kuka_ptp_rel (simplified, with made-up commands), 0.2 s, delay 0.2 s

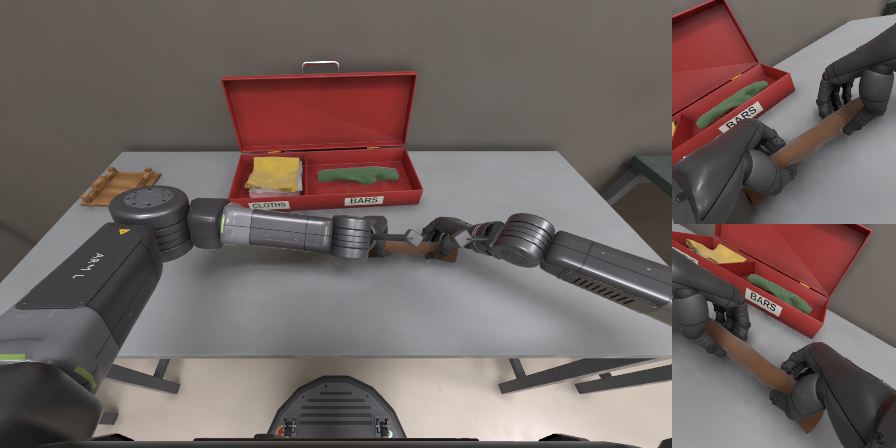R joints 51 70 -69 120 49 -42 54, 431 -231 877, 0 27 -96, 99 17 5, 19, tips 20 32 124, 21 68 126, 4 64 125, -13 61 121, -28 60 109. L joints 76 13 -98 103 32 -65 97, 434 -116 877, -1 -28 -96, -97 22 -5, 14, tips 19 -35 123, 19 -67 125, 4 -60 125, -12 -56 120, -28 -59 109. Torso joints 310. Base. Head 0 49. Camera 83 -2 1397, 64 0 -77, 0 -100 0

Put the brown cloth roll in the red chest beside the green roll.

R: PTP_REL {A1 0.48, A2 0.48, A3 0.43, A4 0.76, A5 0.73, A6 -0.53, A7 -0.02}
R: GRIP(4.5)
L: PTP_REL {A1 0.54, A2 0.27, A3 0.51, A4 0.76, A5 0.68, A6 -0.61, A7 -0.21}
L: GRIP(0.0)
